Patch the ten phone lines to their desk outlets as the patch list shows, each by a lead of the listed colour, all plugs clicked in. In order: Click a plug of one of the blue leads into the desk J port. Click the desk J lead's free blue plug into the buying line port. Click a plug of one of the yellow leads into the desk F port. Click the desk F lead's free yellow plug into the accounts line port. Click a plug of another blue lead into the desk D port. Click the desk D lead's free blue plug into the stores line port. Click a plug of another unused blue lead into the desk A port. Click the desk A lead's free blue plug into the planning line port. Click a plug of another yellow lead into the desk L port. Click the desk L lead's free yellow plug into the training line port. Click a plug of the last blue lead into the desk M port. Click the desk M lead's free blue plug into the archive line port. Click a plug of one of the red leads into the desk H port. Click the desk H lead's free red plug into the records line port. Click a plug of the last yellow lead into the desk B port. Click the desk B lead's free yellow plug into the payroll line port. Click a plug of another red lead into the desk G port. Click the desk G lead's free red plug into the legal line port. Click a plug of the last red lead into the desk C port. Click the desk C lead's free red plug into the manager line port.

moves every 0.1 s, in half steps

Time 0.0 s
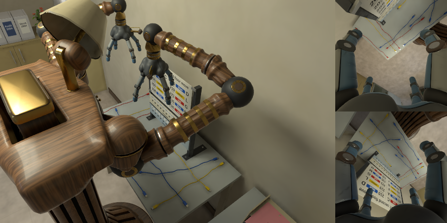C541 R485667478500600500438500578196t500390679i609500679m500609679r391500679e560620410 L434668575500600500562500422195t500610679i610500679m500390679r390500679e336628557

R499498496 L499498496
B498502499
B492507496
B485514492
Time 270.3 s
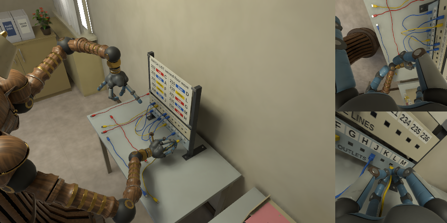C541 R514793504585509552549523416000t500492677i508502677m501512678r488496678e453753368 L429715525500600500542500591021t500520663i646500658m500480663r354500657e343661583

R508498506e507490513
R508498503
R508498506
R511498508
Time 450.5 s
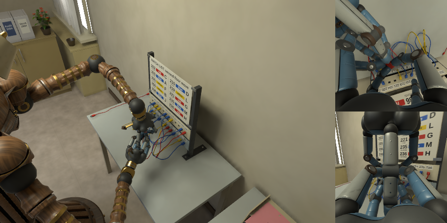C541 R467759488533469589574567495006t500487677i513499678m500512677r487500677e438756324 L470758495511595529406500535009t500514661i616500677m499485661r380500676e394674552

Rt500503499r505500498
Rt500503499i494501497m500494497r506500497 L496500499494500503500
Rt500504498i494501496m500493496r507500496 L497500500482500507500
Rt500505497i492501495m500492495r508500495 L497498500467500510500
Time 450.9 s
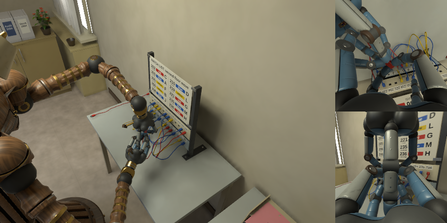C541 R467759487533469589574567496004t500488677i511499677m500511677r488500677e438756324 L470758495507598520406499534009t500514661i616500677m499485661r380500676e393676554

Ri491501495m500491495r509500495 L497498500458500514500
Rt500506497i489501494m500490494r510500494 L497498503458500514500t500496497m501507496
Ri488501493m500489493r512500493 L499500501466500511500t500500499m501500500
Rt500507496i487501492m500488492 L499498499476500507500t500501500m500499500e489524511
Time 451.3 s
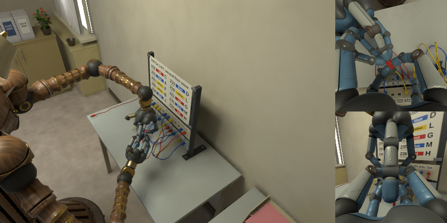C541 R467759488533470589574567495003t500489677i511500677m500511677r488500677e438756324 L469758494497600492406499535012t500516662i616500677m499485662r380500676e387686561

Rt500507496m500487492r514500492 Lt500501500m500498500
Ri488500493m500488493r513500493 L497490500496498501500t500502499m500498499
L497478503m500498499
L499456507t500502500
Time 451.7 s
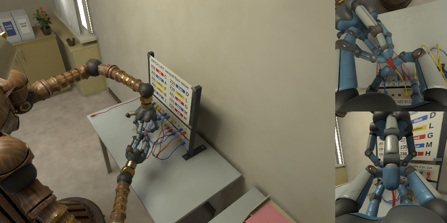C541 R467759488533469589574567496003t500489677i511500677m500511677r488500677e438756324 L469755494495599488406500534016t500518661i616500677m499482661r380500676e386686562

L497426508t500502501i511500494m501498501r490500494
L477424525503490500500i517500491r486500491
L445448555503476500500t500501501i517500490r485500490e443464542
R501498504499504501500 L418476579504464501500t500501501i515500490m501499501r486500490
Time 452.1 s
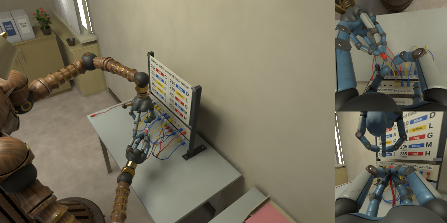C541 R467759488533469589574567495003t500489677i511500677m500511677r488500677e438756324 L462741503497599490402500522019t500519662i633500668m499481662r365500667e380678567

R507494513496510504500 L407494590504458501500i513500490r488500491
R517490523493516504500 L411502586503460503500i510500492r492500493e402496558
R527486530492524506500i486500492m500486492r514500492 L421504574503466503500i506500495m500499501r496500496e412490545
R531486534489528508500 L431504564503470503500r498500498
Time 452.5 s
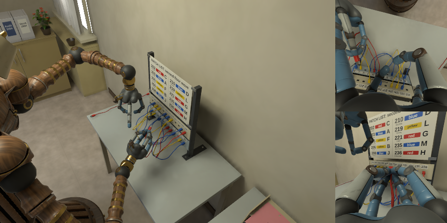C541 R473757493547476585569570482003t500489677i511500677m500511677r488499677e433764328 L444742521500600492400499494020t500520662i645500658m500480663r359500662e358675580

R537486540486532511500t500509495i484500490m500484490r516500490 L432506562503470503500i502500499r497500497
R545486548484538513500t500511494i482500489m500482489r518501489e517522591 L429504565503468503500r497500497e421496528
R548490554482542513500t500512493i481501488m500481488r519501488e500540613 L426502568504468501500r495500496e417490524
R549510555482540513500e497536622 L419502575506464503500r497500497e407492523
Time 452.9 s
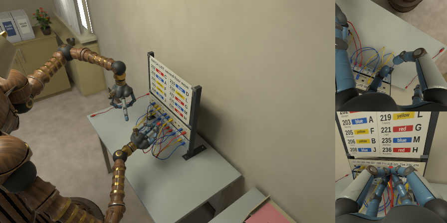C541 R483755502567488573557571459002t500489677i511500677m500511677r488500677e436769347 L431743534500600494404499472021t500520662i646500657m500480663r359500662e339674587

R551530557484536513500e490530623 L409504582506460503500e395494520
R544538547489528508500e486524602 L405504586504458501500r495500496e388494513
R535538533493518504500e492512571 L407504585504458501500r495500496e390494506
R531532523497510503500e500502545 L417504575504462504500e407494500
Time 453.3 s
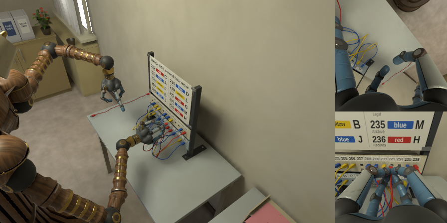C541 R494764513581500558542570442002t500489677i511500677m500511677r488499677e434774367 L409744556501600498420500440021t500520662i646500658m500480663r356500660e312673591

R528526517e504496533 L432502562504470504500r497500497e426496497
R527520513e506494523 L453500544504478501500e451498496
R521514510t500510494i483500489m500483489r517501489e507494518 L470500524501486501500e472498497
R511508506t500507496i487500492m500487492r513500492e504496513 L484500510501494501500
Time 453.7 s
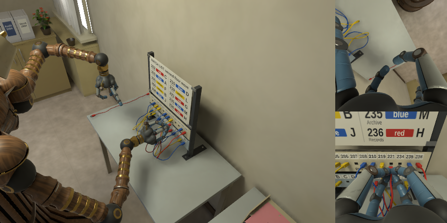C541 R500769516582500557540570442002t500489677i511500677m500511677r488500677e435773372 L400745566500600499430500429021t500520662i646500658m500480663r354500658e299672590

Re501498507
hold
hold
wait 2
L500496494
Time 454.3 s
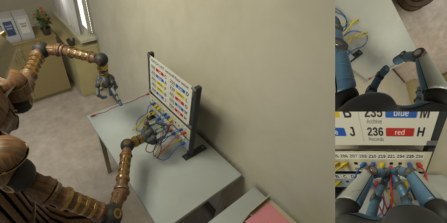C541 R500769517582500557540570442003t500489677i511500677m500511677r488500677e435773372 L400745566500600500430500429021t500520662i646500658m500480663r354500658e298672590

L501496493
hold
hold
hold
R503498500499502499500
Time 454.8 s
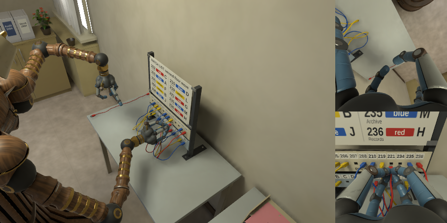C541 R500769517582500557540570442003t500489677i511500677m500511677r488500677e435773372 L400745565500600500430500429021t500520662i646500658m500480663r354500658e299671590

R508498503496502496500
R513498507493502496500
R516498510493502496500
R514498508494502497500
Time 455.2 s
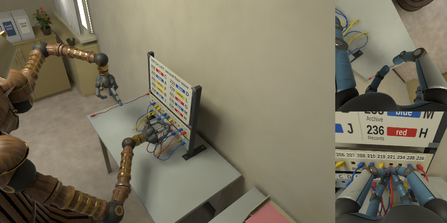C541 R502769518583501556541567438003t500489677i511500677m500511677r488500677e437771375 L400745565500600500430500429021t500520662i646500658m500480663r354500658e299671590

R510496504e511488514
R507496504e511488511
R508498503
R510498504
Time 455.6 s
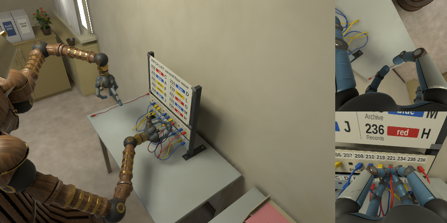C541 R505769520583501555541565437003t500489677i511500677m500511677r488500677e439770376 L400745565500600500430500429021t500520662i646500658m500480663r354500658e299671590

R510498504
R513498507t500509495i485500491m500485491r515500491
R517496508t500510494i483500489m500483489r517500489
R517498508t500512493i481500488m500481488r519500488
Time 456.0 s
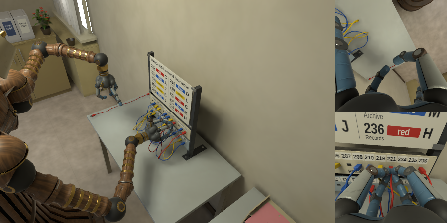C541 R506769521583501555541565437002t500489677i511500677m500511677r488500677e439769378 L400745565500600500430500429021t500520662i646500658m500480663r354500658e299671590

R517498508
R514498506
R511498503
R507498501
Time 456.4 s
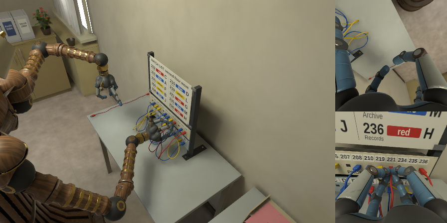C541 R507769521583501556541565437002t500489677i511500677m500511677r488500677e440769379 L400745565500600500430500429021t500520662i646500658m500480663r354500658e299672590

R503498497
hold
R501498499
hold
hold
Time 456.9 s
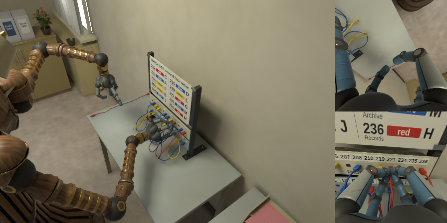C541 R507769521583501556541565437002t500489677i511500677m500511677r488500677e439769378 L400745565500600500430500429021t500520662i646500658m500480663r354500658e299672590

R500498497
R497498494e506496503
Rt500509495i483500490m500484490r516500490
Rt500507496i487500492m500487492r513500492
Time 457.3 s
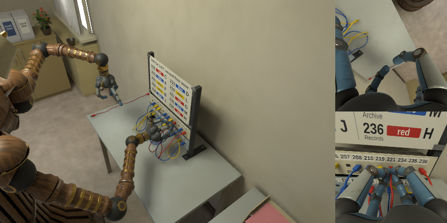C541 R507769521583501555541565437002t500489677i511500678m500511678r488500678e440768378 L400745565500600500430500429021t500520662i646500658m500480663r354500658e299672590

Rt500502498i493500495m500493495r507500495
Rt500494500i504500499m500504499r496500499
Rt500488501i512500501m500512501r489501501
Rt500488502i513501502m500514502r488501502
Rt500493502m500513503r488501503
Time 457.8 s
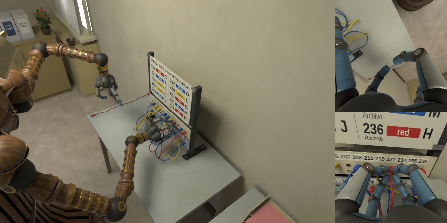C541 R507769521583501555541565437022t500478678i520500678m500520678r481500677e440769378 L400745565500600500430500429021t500520662i646500658m500480663r354500658e299671590

R499500499t500498501i504500501m500509502r491500502
Rr493500502
hold
Rm500501500
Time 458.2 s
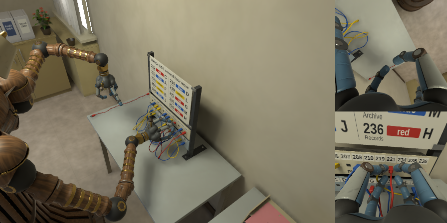C541 R507769521583501556541565437032t500476679i524500679m500528679r474500679e440769378 L400745565500600500430500429021t500520662i646500658m500480663r354500658e299672590

Rm500499500
Rm500498500r498500501
Rm500498500r499500501
R497498497t500497500i503500500m500501500r496500501 L497500497500498500500
R487496490t500496499i504500500m500503499r494501500 L492504503499492504500
R475496480m500504499 L479512510496484507500
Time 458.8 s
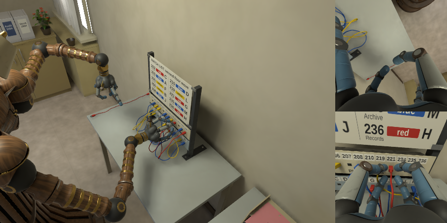C541 R506769520583501555541565437034t500473679i526500679m500527679r472500679e439769377 L399745566499600499432499427021t500520662i646500658m500480663r354500658e299672590

R458492466t500498500e483516475 L463526520493468513500
R443484455e482518465 L446540531492454517500
R441460455m500500501r500499500e487512467 L432548540493442521500
R443438458m500499501r503499500e496504476 L425554544496436524500
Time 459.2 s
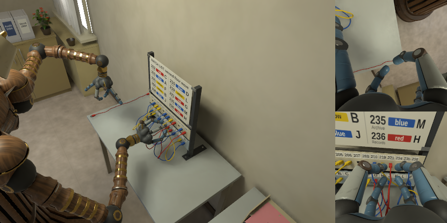C541 R494765513583501556541565437039t500471679i528500679m500530679r468501679e436773369 L388754573488599491460487409021t500520662i646500658m500480663r354500658e293674590

R441424455m500498500e500500477 L421558545501434521500
R432424449t500497500i504500500m500502500r499500500e496502476 L419560544506434517500
R417444436503498497500t500494500i507500500m500506500r495500500e482512459 L419558544511432511500
R405470428506492494500e475516435 L419556541516434504500
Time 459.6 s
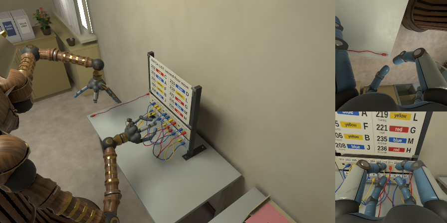C541 R476750500582500558543566438046t500467679i532500679m500533679r467500679e433774361 L369769585482597486519490402021t500520662i646500658m500480663r354500658e282677588

R414502434513484493500e484502414 L429552534517446497500
R429528443517478492500e486490401 L443548528518456493500
R432542458517472492500e482486402 L453552524517460492500
R415544489520460492500e486486424 L462562518516468487500
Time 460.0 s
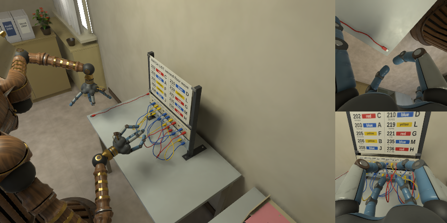C541 R458755490569488571557569456050t500465679i535500679m500535679r465500679e429773340 L357782592491599493552499414021t500520662i646500658m500480663r354500657e266682583

R398540523521450490500e496490459 L472570511516478484500
R395526557518450490500e507496504 L483576506513488487500
R404512576514454492500e516500541 L490578501508496492500
R417506581511460494500e520502557 L497578500
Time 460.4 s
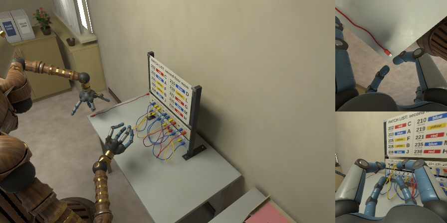C541 R436759505540473588572568488050t500465679i535500679m500535679r465500679e429773340 L353799594499600499559500419021t500520662i646500658m500480663r354500657e257692579

R431504569508466494500e521500555 L500572497
R453500547506476497500e518498541 L501554496
R472498525503484497500 L500534494
R486496508 L499514496501500499500
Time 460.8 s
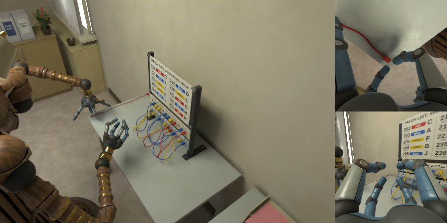C541 R427759515526469592574567501050t500465679i535500679m500535679r465500679e432773349 L354810593499600500558500419021t500520662i646500658m500480663r354500657e258701579

R494498500
hold
hold
L499498499
hold
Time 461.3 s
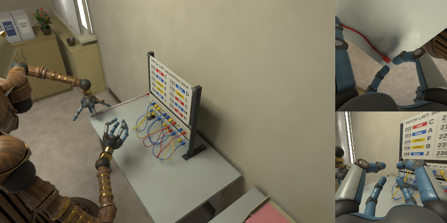C541 R426759515525469592574567502050t500465679i535500679m500535679r465500679e433773349 L354810594500600500558500419021t500520662i646500658m500480663r354500657e258701579

R503498497501496501500 L496504501
R508498494501492501500 L493514507500502500500
R518498493500484500500 L492522511
R528496492500474500500 L490528513
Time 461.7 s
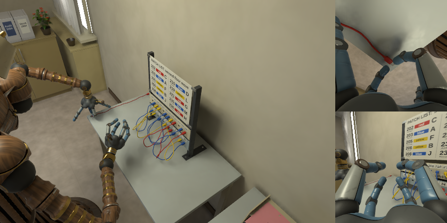C541 R428759514519469593574567507050t500465679i535500679m500535679r465500679e437769347 L353813595500600500558500418021t500520662i646500658m500480663r354500657e258703579

R530498493501474501500 L492526508
R521498496500480500500 L497520503
R510498496500488500500 L499514499e508508503
L499512499m500501500e510504504
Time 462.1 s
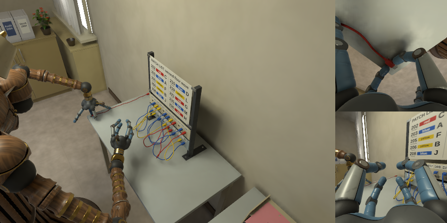C541 R433759514505469595571568518050t500465679i535500679m500535679r465500679e448756347 L352819597500600499558500418021t500520662i646500658m500480663r354500657e258706578

L499508499t500496500m500505500
hold
Lt500496501m500504501
Lt500501501m500500501
Lt500497498i498500502m500505497r503500502
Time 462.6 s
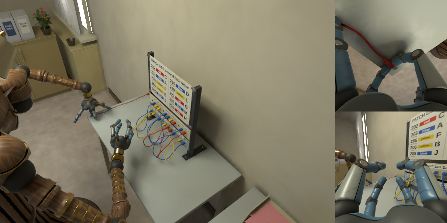C541 R432759513505469595571568518050t500465679i535500679m500535679r465500679e448755347 L352820597500600500558500418012t500516663i646500658m500484663r354500657e259706578

Lt500494495i494500505m500511492r507500506
Lt500491494i492500507m500514490r508500506
Li492500507r508500506
Lr508500506
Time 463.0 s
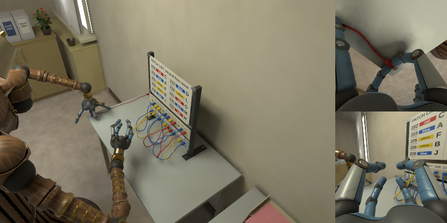C541 R432759514505469595571568518050t500465679i535500679m500535679r465500679e448756347 L352820597501600500558500418009t500515661i644500659m500486661r363500664e258706578

Li490500508r508500505
L497494494i490500508r508500505
L497484494i490500508r508500505
L497470497r508500505
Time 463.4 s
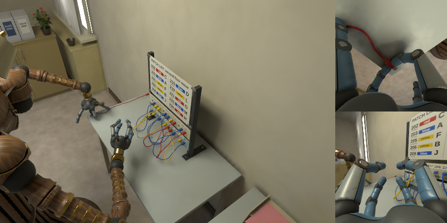C541 R432759514505469595571568518050t500465679i535500679m500535679r465500679e448756347 L352818597501600500558500418009t500515661i638500665m500486661r372500670e258706578

L499454499i491500506r508500504
L501432499r509500504e500456506
L501408499e494444503
L503388494i494500503r504500502e492434500
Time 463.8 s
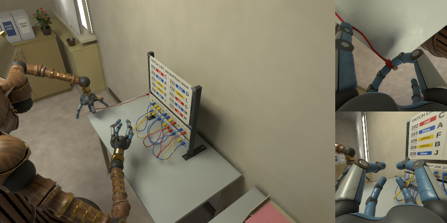C541 R432759514505469595571568518050t500465679i535500679m500535679r465500679e448756347 L352804597500600500558500418009t500515661i629500671m500486661r382500676e256697578

L507376484i493500504e496428499
L514378466i493500504r501500501e503430500
L521386442i494500503e506436500
L528396424e510440501
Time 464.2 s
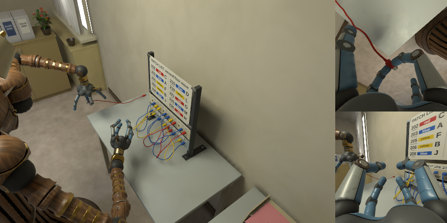C541 R432759513505469595571568518050t500465679i535500679m500535679r465500679e448755347 L355778590500600501558500418009t500515661i621500675m500486661r384500677e255681577

L530400414e521444504
L531404409499502501500i497500501e523444506
L534406409499504501500e534444508
L545416415500516503500e558448518
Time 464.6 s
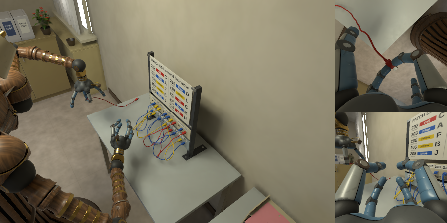C541 R432759513505469595571568518050t500465679i535500679m500535679r465500679e448756347 L361757571500600501557501418009t500515661i617500677m500486661r384500677e259667578

L564428422500534506500e591456531
L575454442500550508500e609472538
L578482467501562510500e616488537
L578500484504568510500e613502534
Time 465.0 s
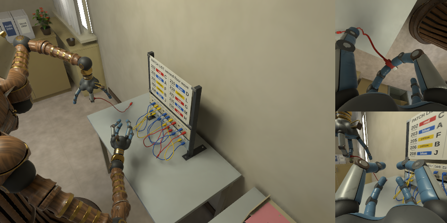C541 R433759513505469595571568518050t500465679i535500679m500535679r465500679e448756347 L376747559495600504524505403009t500515661i616500677m500486661r384500677e281660584

L575506490506568508500e613506525
R497496497 L572506490506566508500e609506518
L571506492506566508500e603508513
L571508492506566508500e598506507
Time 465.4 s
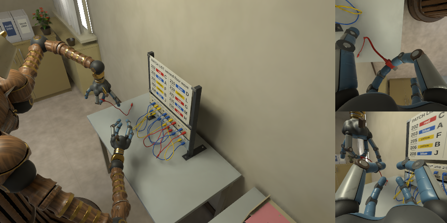C541 R432759514505469595571568518050t500465679i535500679m500535679r465500679e448756347 L393749558491599512472509404009t500515661i616500677m500486661r384500677e304661588

L571508492507566510500
L572508493507566510500
L572508490506566508500
L571508492506566508500e578506493
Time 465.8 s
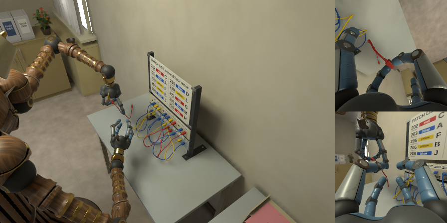C541 R433759514505469595571568518050t500465679i535500679m500535679r465500679e448756347 L409751557491598520428508431009t500515661i616500677m500486661r384500677e323663588

L571506492507566507500e572502490
L571506492507566507500e568506489
L568508492506564508500e562508489
L561506493504558507500e554510489
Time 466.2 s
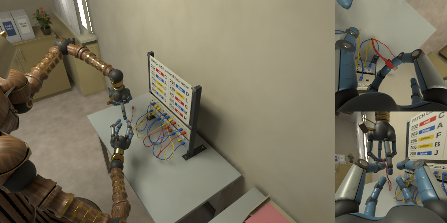C541 R432759514505469595571568518050t500465679i535500679m500535679r465500679e448756347 L425753555496596528403503475009t500515661i616500677m500486661r384500677e338664585

L551504494506548506500e545506489
L535504496504536504500
L521500496501522501500
L510498496501510499500
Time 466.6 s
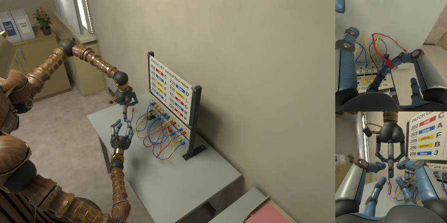C541 R433759513505469595571568518050t500465679i535500679m500535679r465500679e448756347 L434754555501595530400499504009t500515661i616500677m500486661r384500677e345664583

L503498497501504499500
hold
hold
hold
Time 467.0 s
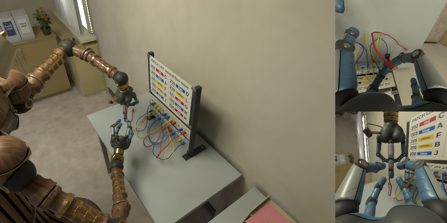C541 R432759514505469595571568518050t500465679i535500679m500535679r465500679e448756347 L435754555502595531400500506009t500515661i616500677m500486661r384500677e345665583

hold
hold
hold
hold
